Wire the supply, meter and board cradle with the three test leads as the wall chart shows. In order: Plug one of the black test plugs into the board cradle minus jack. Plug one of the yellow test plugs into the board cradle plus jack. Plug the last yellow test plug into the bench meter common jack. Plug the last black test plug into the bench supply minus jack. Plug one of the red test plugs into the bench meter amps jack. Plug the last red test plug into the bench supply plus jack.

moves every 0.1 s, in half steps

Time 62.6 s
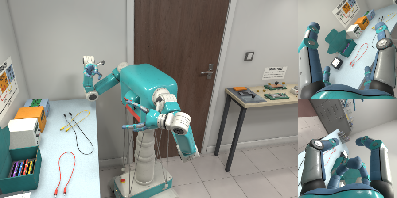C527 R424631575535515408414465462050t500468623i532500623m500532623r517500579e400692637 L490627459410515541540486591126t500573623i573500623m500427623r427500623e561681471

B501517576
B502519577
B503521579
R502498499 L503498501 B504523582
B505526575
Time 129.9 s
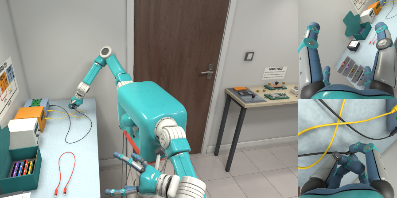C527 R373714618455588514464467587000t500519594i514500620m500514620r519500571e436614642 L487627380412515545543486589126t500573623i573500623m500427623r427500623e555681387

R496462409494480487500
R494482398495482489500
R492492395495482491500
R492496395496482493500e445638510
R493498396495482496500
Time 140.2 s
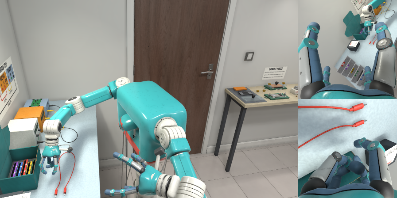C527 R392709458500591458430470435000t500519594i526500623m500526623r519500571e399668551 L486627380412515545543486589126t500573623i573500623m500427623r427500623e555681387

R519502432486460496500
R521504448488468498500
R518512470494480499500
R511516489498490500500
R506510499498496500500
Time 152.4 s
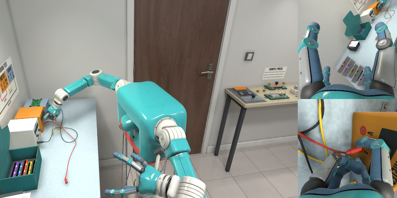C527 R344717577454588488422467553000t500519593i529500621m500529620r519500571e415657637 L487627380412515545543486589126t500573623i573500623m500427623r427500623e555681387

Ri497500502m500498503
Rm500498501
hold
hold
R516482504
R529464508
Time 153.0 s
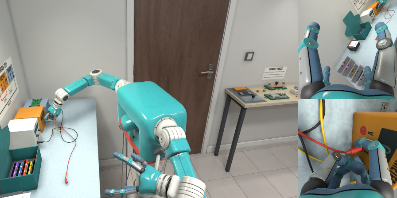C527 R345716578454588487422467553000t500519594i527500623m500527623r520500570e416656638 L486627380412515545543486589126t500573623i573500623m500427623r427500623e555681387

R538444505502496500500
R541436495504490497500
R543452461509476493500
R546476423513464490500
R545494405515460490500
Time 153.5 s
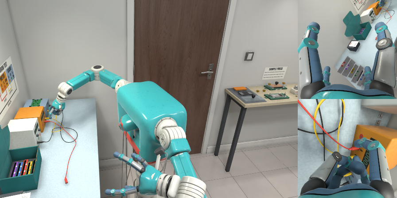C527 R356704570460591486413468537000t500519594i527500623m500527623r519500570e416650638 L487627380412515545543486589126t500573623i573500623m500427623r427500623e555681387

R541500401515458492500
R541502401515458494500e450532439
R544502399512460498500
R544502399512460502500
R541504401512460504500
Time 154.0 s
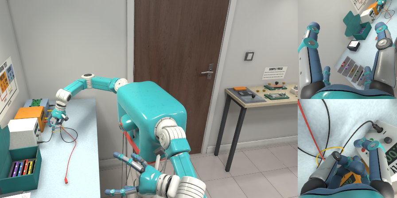C527 R367705545469594485405469501000t500519595i527500623m500527623r520500570e402659620 L487627380412515545543486589126t500573623i573500623m500427623r427500623e555681387

R541502401509460505500
R543502401507460505500
R543502401506458503500
R543502403502458500500
R543504403501456496500
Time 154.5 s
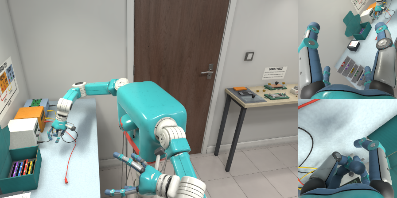C527 R378707517473594480414467462000t500519594i527500623m500527623r519500570e394665597 L487627380412515545543486589126t500573623i573500623m500427623r427500623e555681387

R543504403499456494500
R541502403493456489500e495508429
R541502403492454485500e499506429
R541502405490454485500
R541504405486456484500
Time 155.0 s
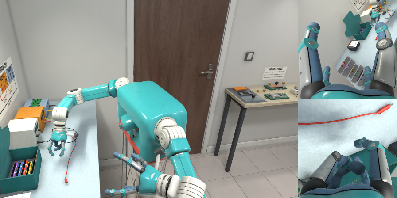C527 R391708487497594467437472427000t500519594i527500623m500527623r520500570e393668575 L487627380412515545543486589126t500573623i573500623m500427623r427500623e555681387

R541504405484456484500
R538502408484456486500
R535502420485462490500
R529504437487472494500
R521510464490482497500
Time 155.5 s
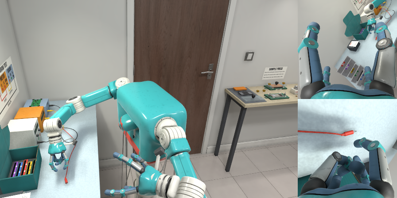C527 R401710464521588457463467413000t500519594i527500623m500527623r519500570e398672557 L486627380412515545543486589126t500573623i573500623m500427623r427500623e555681387

R514516486494490499500
R506512499
hold
hold
hold
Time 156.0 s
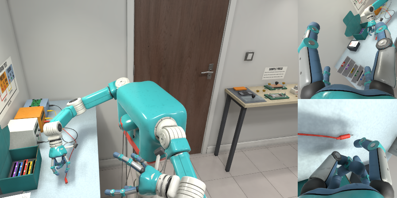C527 R403712462523587456466465413000t500519594i527500623m500527623r519500570e399674556 L487627380412515545543486589126t500573623i573500623m500427623r427500623e555681387

R506516503500500502500
R510534503497500506500
R512542504497498508500
R511542506497500506500
R510536503497500504500
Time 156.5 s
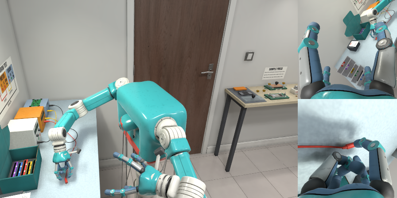C527 R405723463520587454468461413000t500519594i527500623m500527623r520500570e400679558 L487627380412515545543486589126t500573623i573500623m500427623r427500623e555681387

R504528503
R502520500500500502500
R502516500
R500508502
R500506502i500500501
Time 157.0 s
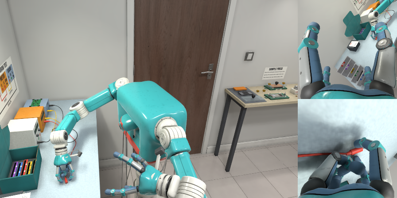C527 R406726462519586453469460414000t500519594i527500622m500527623r519500570e401681558 L487627380412515545543486589126t500573623i573500623m500427623r427500623e555681387

R500506502i500500502
hold
Ri500500503
R501498504505504495500
R503492506507506491500i500500502
R503492504505504493500
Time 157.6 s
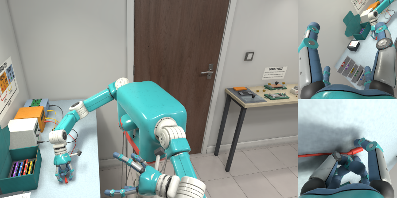C527 R406726463522587455465464413000t500519594i527500625m500527623r520500570e401681558 L486627380412515545543486589126t500573623i573500623m500427623r427500623e555681387

Ri500500498
hold
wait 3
Ri489500502m500489502
Ri479500492m500481494
Ri477500489m500477489
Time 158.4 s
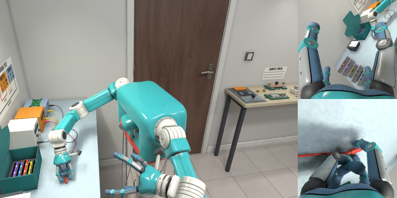C527 R406725463523587456464465413000t500519594i519500624m500520624r519500570e401681558 L486627380412515545543486589126t500573623i573500623m500427623r427500623e555681387

Ri477500488m500477488
Ri479500486m500479486
Ri479500486m500479486
hold
hold
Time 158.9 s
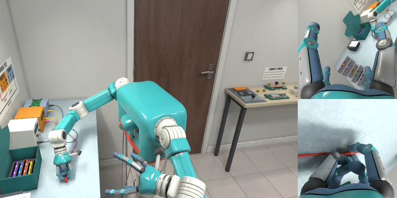C527 R406725463523587456464465413000t500519595i512500620m500514620r520500570e401681558 L486627380412515545543486589126t500573623i573500623m500427623r427500623e555681387

Ri480500486
hold
hold
R500476502
R499454506502504500500
R491444521508516503500e478460513
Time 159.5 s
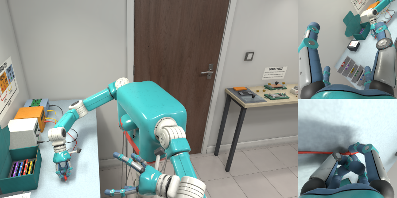C527 R406721464522587456463465414000t500519594i512500620m500514620r520500570e400679558 L486627380412515545543486589126t500573623i573500623m500427623r427500623e555681387

R483446540515530506500e476460525
R476448557519540509500e477462533
R475454567519546511500
R482472576516548514500
R487488585512550514500
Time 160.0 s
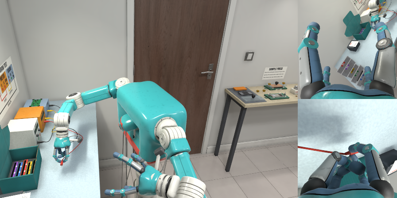C527 R399709480499594467436474428000t500519594i512500620m500514620r520500570e394669568 L487627380412515545543486589126t500573623i573500623m500427623r427500623e555681387

R488496591507552511500
R487498595505552511500
R487498597501552506500
R483498599498554502500
R466498592496554497500
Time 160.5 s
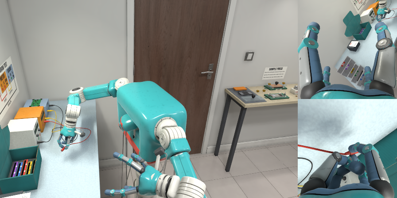C527 R395709507477594476411470466000t500519594i512500620m500514620r520500570e394669589 L487627380412515545543486589126t500573623i573500623m500427623r427500623e555681387

R448496584497552496500
R436496574498552498500e508482558
R428496569500552502500e508482545
R429494565501552506500
R431496567503552510500
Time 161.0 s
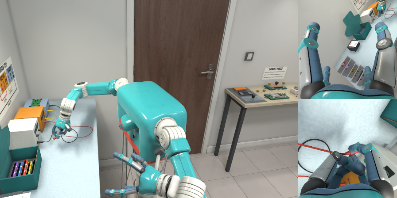C527 R377709528468594489406469513000t500519594i512500620m500514620r520500570e396666604 L487627380412515545543486589126t500573623i573500623m500427623r427500623e555681387

R437494566502550514500
R445492565502546516500
R457490563500540516500
R469492554498530516500
R479500538499518510500
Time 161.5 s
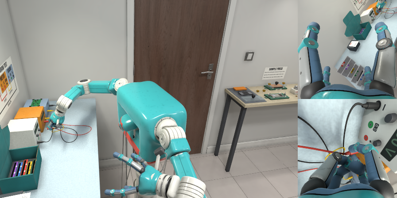C527 R364707544455589505422458546000t500519594i512500620m500514620r520500570e399665613 L486627380412515545543486589126t500573623i573500623m500427623r427500623e555681387

R485508518499508504500
R491506507
hold
hold
R502498498
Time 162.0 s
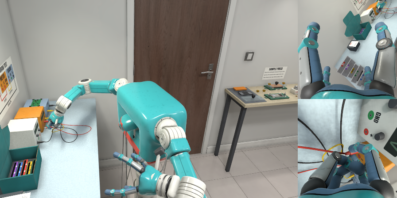C527 R360709548453588507426456551000t500519594i512500620m500514620r519500570e400665614 L487627380412515545543486589126t500573623i573500623m500427623r427500623e555681387

hold
hold
hold
R502496498
hold
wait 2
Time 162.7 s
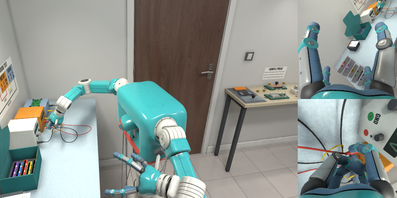C527 R361709547453588507426456551000t500519594i512500620m500514620r520500570e400665614 L487627380412515545543486589126t500573623i573500623m500427623r427500623e555681387

R495512493501502496500
R488526484501506492500
R487534480503506490500
R488534482503506492500e492512471
R487522488
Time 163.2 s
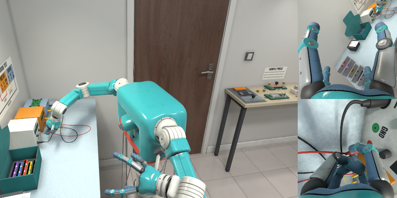C527 R358717543459590511426460554000t500519593i512500620m500514620r519500570e398669607 L486627380412515545543486589126t500573623i573500623m500427623r427500623e555681387

R485508492
R490502497
hold
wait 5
R500496502
hold
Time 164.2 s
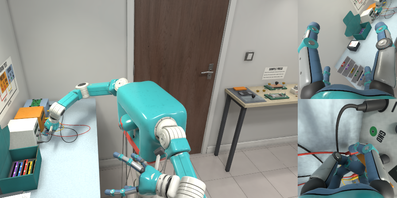C527 R356718542459590511426460554000t500519593i512500620m500514620r519500570e398669606 L487627380412515545543486589126t500573623i573500623m500427623r427500623e555681387

hold
hold
R496498497501502496500
R493498495501504496500
R491496495
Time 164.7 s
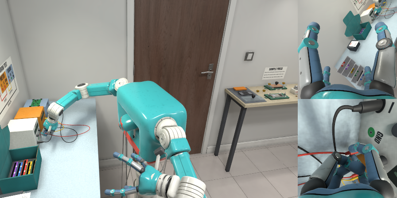C527 R354718542461591512426461555000t500519594i512500620m500514620r520500570e397669604 L486627380412515545543486589126t500573623i573500623m500427623r427500623e555681387

R492496497
R494496499
hold
hold
hold
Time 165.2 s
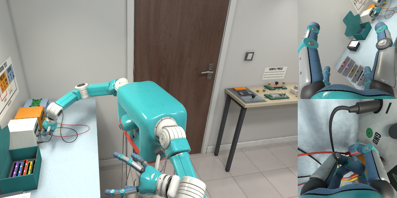C527 R354718542461591512426461555000t500519593i512500620m500514620r519500570e397669603 L487627380412515545543486589126t500573623i573500623m500427623r427500623e555681387

R494496499500500500500
R488494498
R486494496
R484494496
R482494498
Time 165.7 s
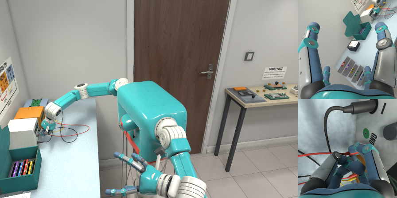C527 R352717541461591512426461555000t500519594i512500620m500514620r520500570e397669602 L487627380412515545543486589126t500573623i573500623m500427623r427500623e555681387

R480494497
hold
hold
hold
hold
R498496500
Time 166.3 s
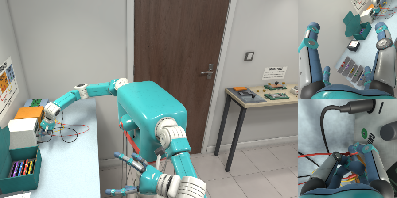C527 R351718541462592512426462555000t500519593i512500620m500514620r519500570e396669602 L487627380412515545543486589126t500573623i573500623m500427623r427500623e555681387

R506498501
R506498501
R506498501
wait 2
Ri509500498m500508498
Ri511500498m500511498
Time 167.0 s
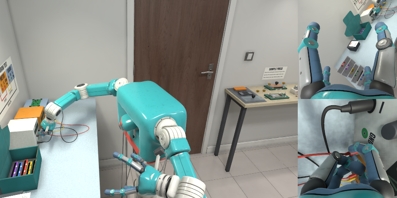C527 R351718542461591512426461555000t500519594i512500619m500515620r520500570e397669602 L486627380412515545543486589126t500573623i573500623m500427623r427500623e555681387

Ri511500498m500511498
Ri512500498m500512498
Ri510500503m500508503
Ri506500505m500503505
Ri500500505m500498505
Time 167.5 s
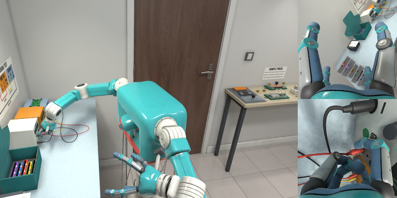C527 R352718542461591512426461555000t500519594i527500618m500529619r520500570e397669603 L486627380412515545543486589126t500573623i573500623m500427623r427500623e555681387

Ri499500503m500497503
Ri498500502
hold
hold
R514480502
R528460502498500500500
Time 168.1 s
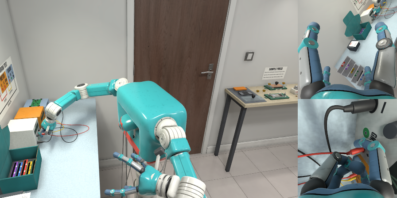C527 R353716542461591512426461555000t500519593i527500623m500527623r519500570e397669603 L486627380412515545543486589126t500573623i573500623m500427623r427500623e555681387

R538440501496500499500
R548428504494498497500
R565426515485496494500e510466546
R577432528477496493500
R582436535479496493500
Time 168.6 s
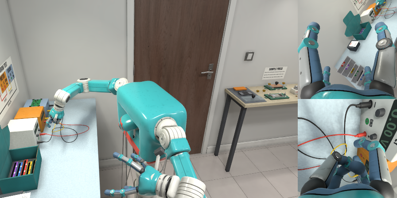C527 R366700543463593503424468557000t500519594i526500623m500527623r520500570e399661614 L486627379412515545543486589126t500573623i573500623m500427623r427500623e555681387

R582440533485498494500
R571450528488498496500
R559458524490498497500
R544468520492498497500
R529478512494500497500
